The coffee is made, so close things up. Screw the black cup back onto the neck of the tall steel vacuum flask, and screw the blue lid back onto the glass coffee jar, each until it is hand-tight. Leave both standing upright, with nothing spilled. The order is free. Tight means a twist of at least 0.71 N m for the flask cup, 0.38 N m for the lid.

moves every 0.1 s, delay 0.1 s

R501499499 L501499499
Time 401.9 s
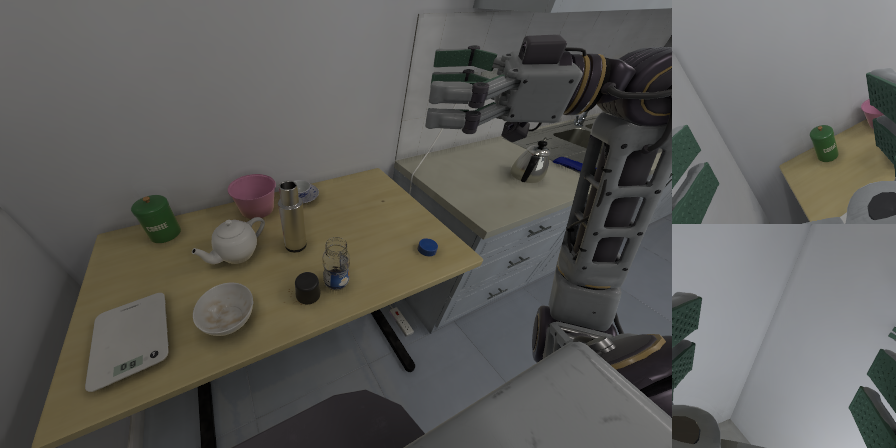C541 R530525350404507527473510404112e601615307 L342526271491507599600504508112e377618208

R500501499501500499500 L503501502
R498505500502501497500 L506504506498501500500
R494510502503501494500 L512510515496501501500
R491514503504502490500 L519518526494502502500
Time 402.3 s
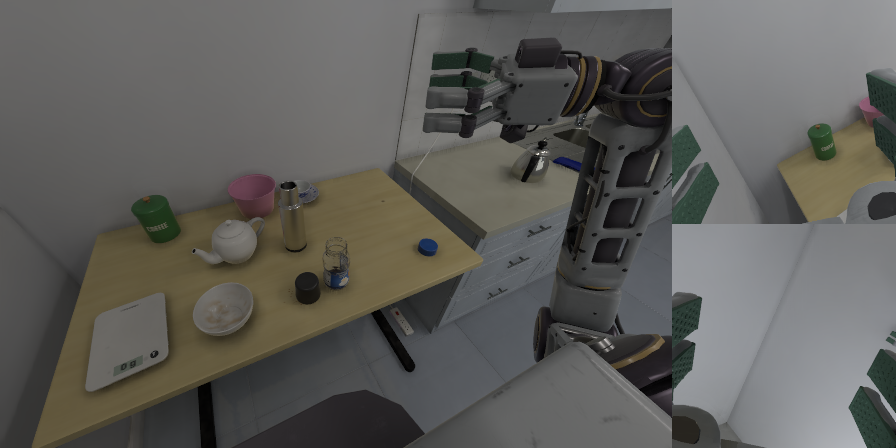C541 R529526350405510528473513405112e601615306 L343528273492509599600504508112e377618208

R489520504505502487500 L525525536493503502500
R487525505507502485497 L530529542491503502500
R484529507508502482500 L532532544490503502500e506506498
R482533508509502479496 L533533545490504503500e504504500
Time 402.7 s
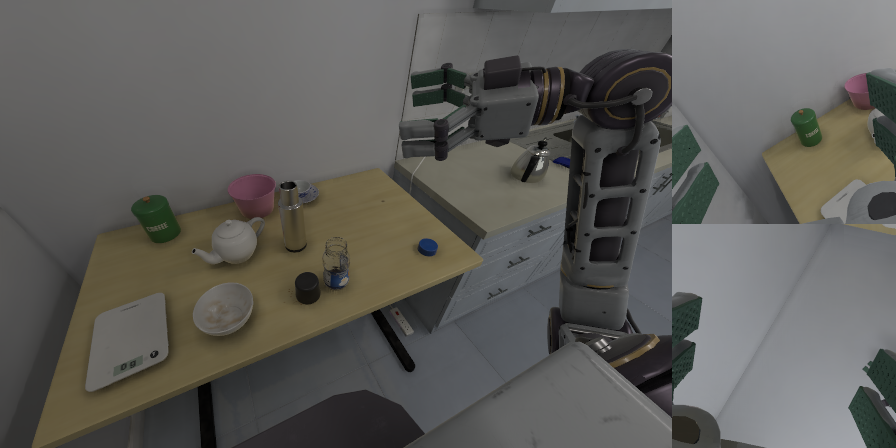C541 R523536353409525532475527407110e605613305 L354539290495520598600507503112e380621206

R480535508509502478500 L533533545491505502500
R480536507509501478500 L533533544491505502500
R480537506509500478500 L533533543492505502500
R480537506508499478500 L533533543492506501500e498498510
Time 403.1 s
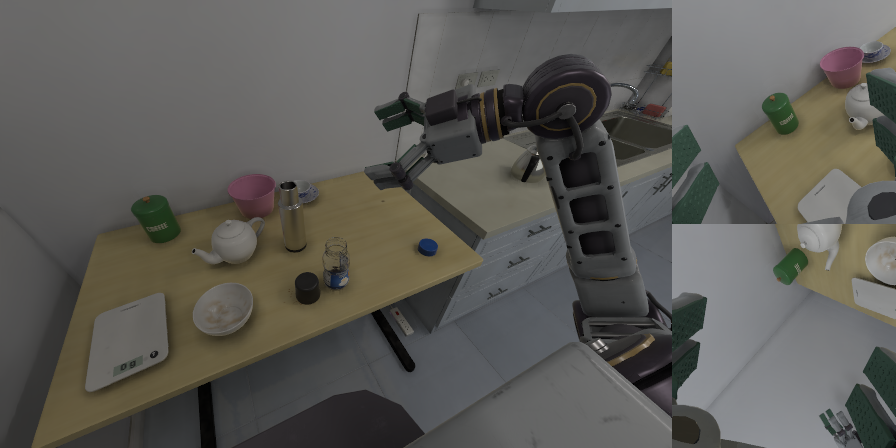C541 R514552356421548538485545412108e613605305 L368554309501533594599510496112e381622206

R482534505506499480500 L531531540493506501500e499499514
R484530504505498483497e512464513 L528528536495505501500e500500514
R486528503504497485500e506469514 L526526532496504500500e501501514
R487528503503497485500e495482518 L526525530496505500500e503501516
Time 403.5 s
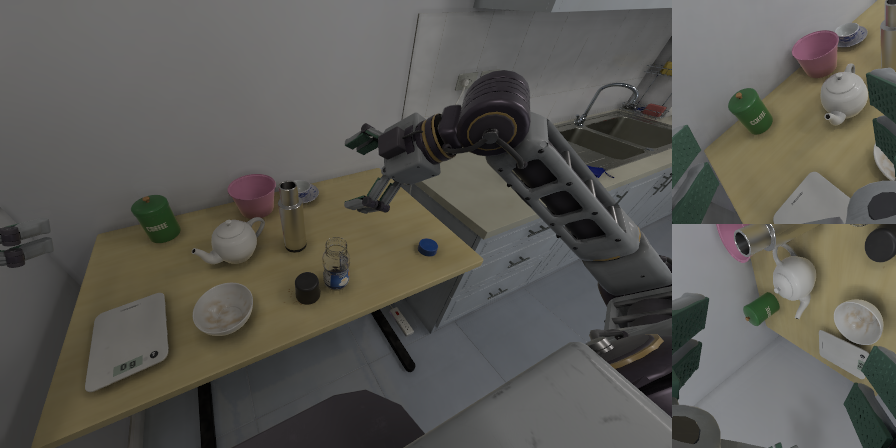C541 R506566359436565542501555417105e620590309 L380567326507542591599511487112e380621210

R487528503502497485500e482500521 L527525531497505500500e506502518
R486529502501496486500e473511523 L528526533497506499497e508503519
R484532501501495485500e472512523 L531530535497506499500e510505520
R483535501500494484497e471510522 L533533537498507499500e513507521
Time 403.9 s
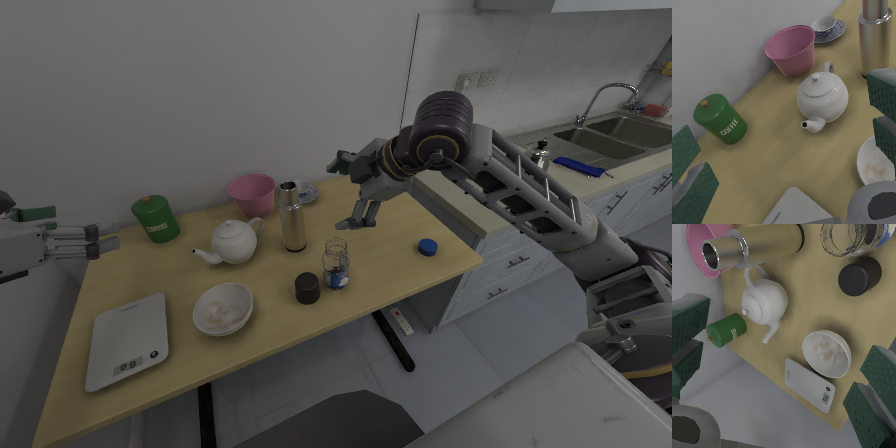C541 R501580361449576540518555419105e615588317 L391579340514547587597509479111e383622217

R483536501499493484500e470510521 L536535538499508498500e517508521
R483537501498493484500e469511518 L537535538500508497500e519509521
R484538499496493485500e470512515 L538536537501507497500e521509520
R484539498495492487500e472512512 L539536536502507497500e522509519
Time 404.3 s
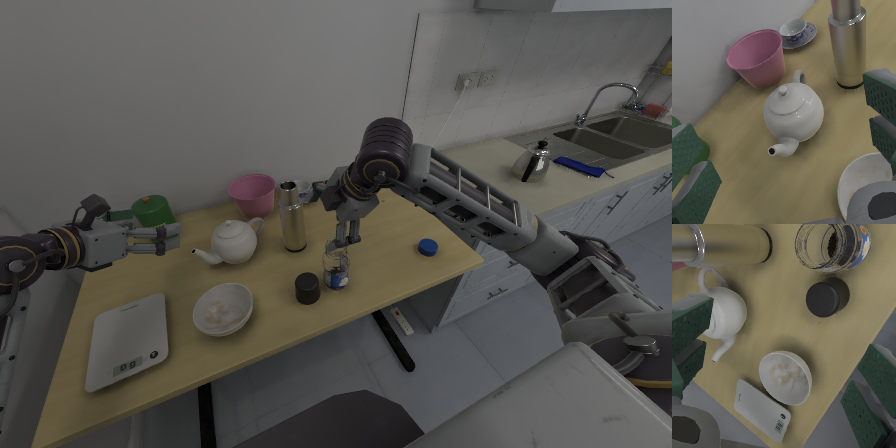C541 R493596361465587534539547421102e603592325 L406594356525548584595506468109e389625225

R484539499495491487500e473512510 L539536535503508496500e524509518
R484539499494491487497e472512509 L539536535504508496497e525508518
R485538499494491488500 L539537535505508496500e525506519
R485539499493491489500 L539537535505507496500
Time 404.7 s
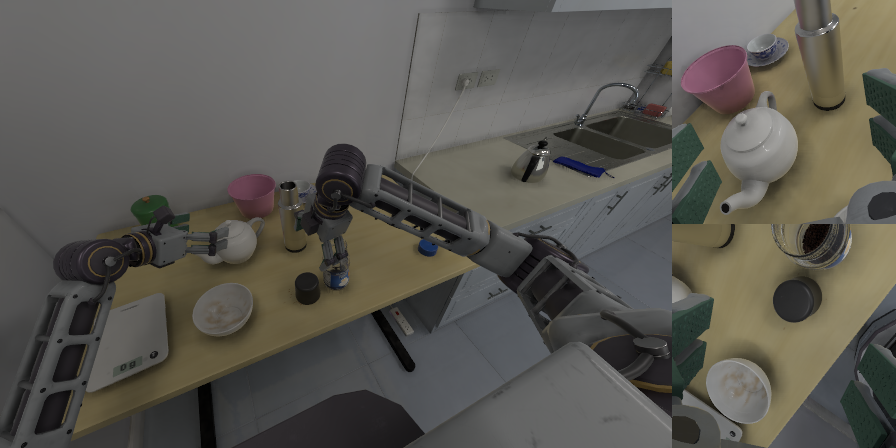C541 R486614361479595523557530424100e591597329 L423610372537543582591503458108e399629233

R486539500493491489500 L539536535505507496500
R487538501493492490500 L539535536505506496500
R490535501493492492500 L537534537505505496500
R492530501493493494500 L536532538504504497500e529493533
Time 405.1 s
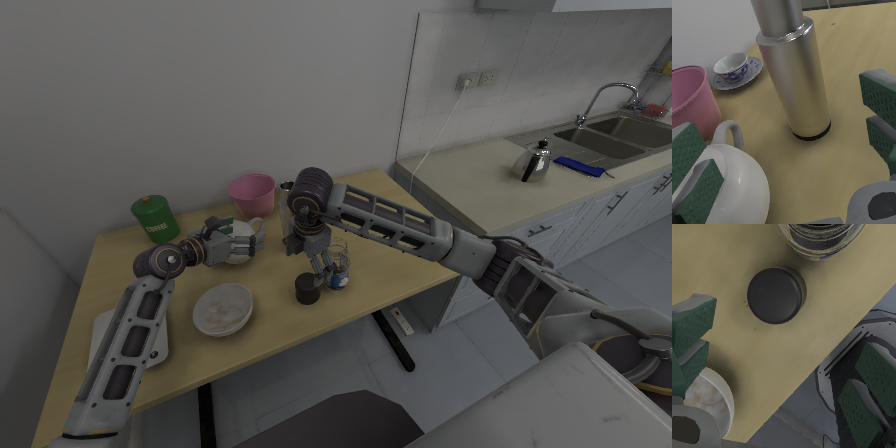C541 R481631361493599510570512429099e580600332 L439626388548535581586500449106e408630241

R494525501494495495500 L531526537502502498500
R496520501496496496500 L525519532501501499500
R497514500497497498500 L516512522
R498508500498498499500 L509506512
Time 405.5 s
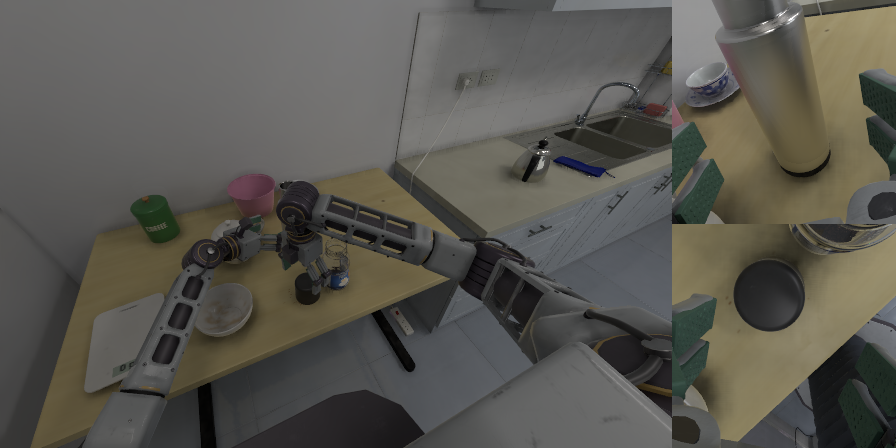C541 R479642362499600501576501434099e574602332 L451637403552531580584500445106e418626254

R498503499 L503501504
hold
L498498499
hold
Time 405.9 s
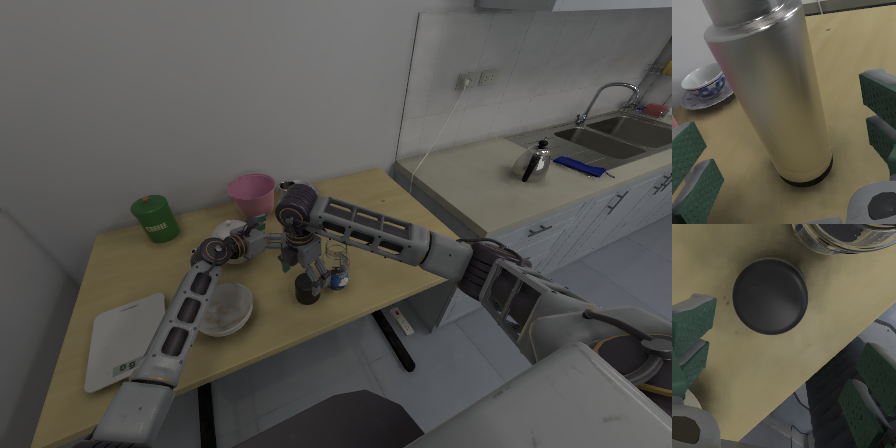C541 R478643363500600500576500435099e573602332 L453638405552531580584500446106e421624258

hold
hold
R500498498 L499497498
R499497497 L499496497
hold
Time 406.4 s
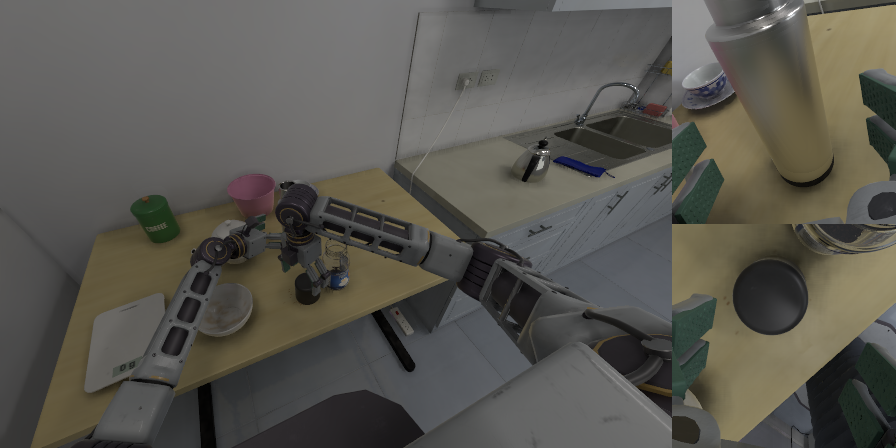C541 R478643362500600500576500435099e573602332 L453638405551531580584500446106e421624258

hold
hold
R500503503 L503497504
R500510508 L507496510
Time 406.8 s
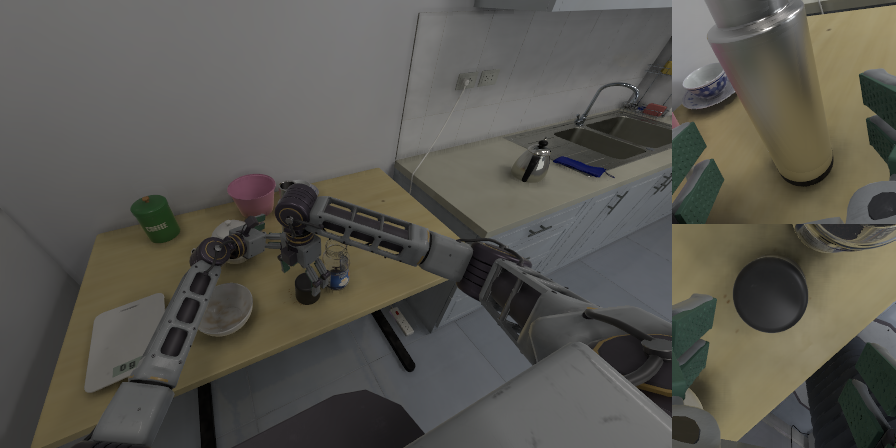C541 R478643362500600500576500435099e573602332 L453638405551531580584500446106e420624258

R500520514e493506498 L513498519
R499529517 L517502526
R500532512 L518505527
R500529504 L516506523
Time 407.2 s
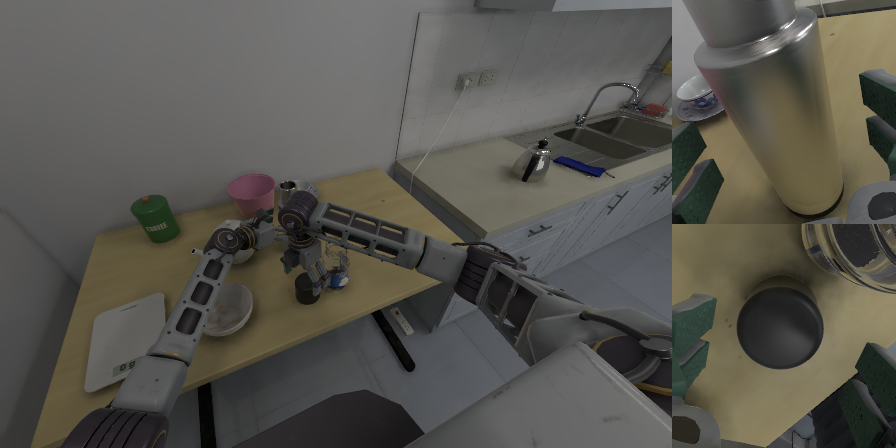C541 R478653369500600500576500435099e571604331 L458638415552531580584500446106e425618266

R500521499 L512504515
R499514498501499500460 L508501509501499500460
R499506498500499500460 L504500503501499500460
R499501498500500500460 L501499499500500500460
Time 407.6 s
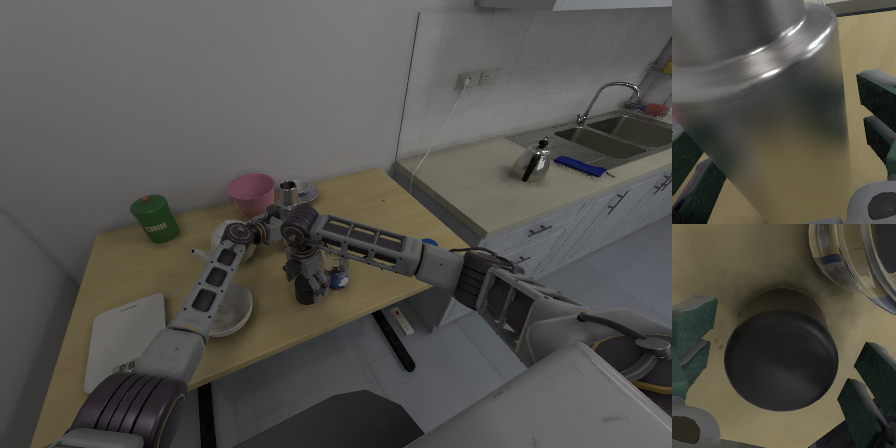C541 R478662369500600500577500436093e571606330 L463641422551530580584500446098e431609275

R500499499500501500469 L499497498500500500468
hold
L500497497
R500498499
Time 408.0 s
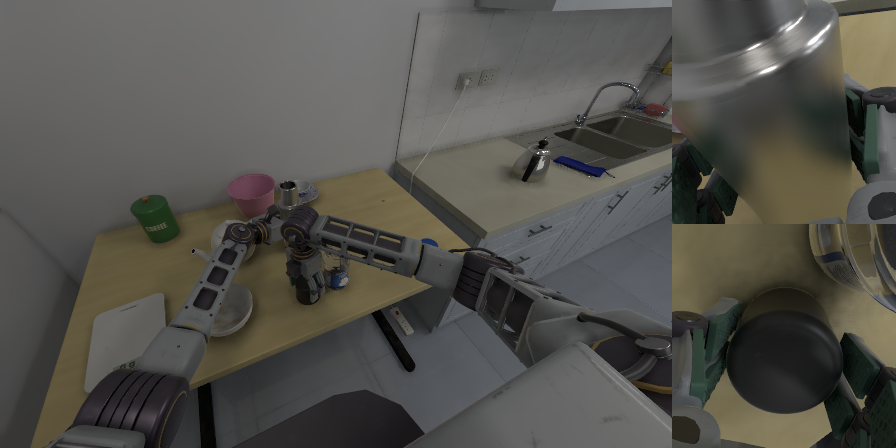C541 R478662369500600499576499435071e571606330 L463641422551530580584500446073e431608275

R500492499
R500483499
R498467497
R497454495
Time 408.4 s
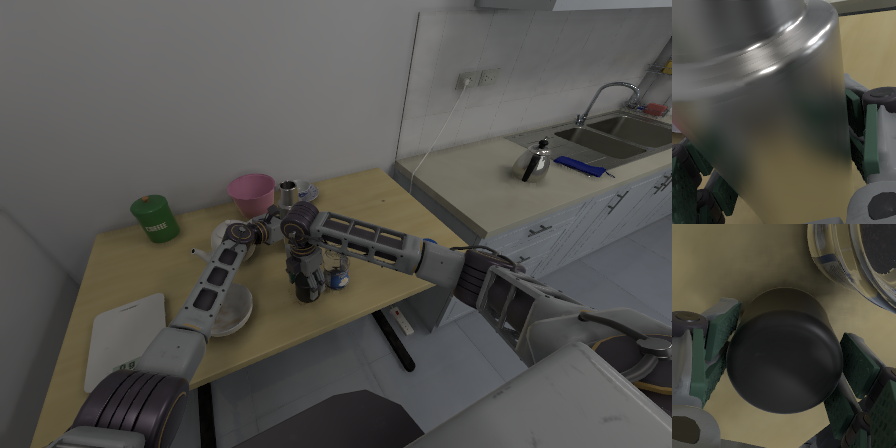C541 R478658369500600500576500435071e571605330 L463641422551530580584500446073e431609275

R496442496501499500500e492487510
R496436497e489485511
R496432500500498499500e485481514
R495432503499498499500
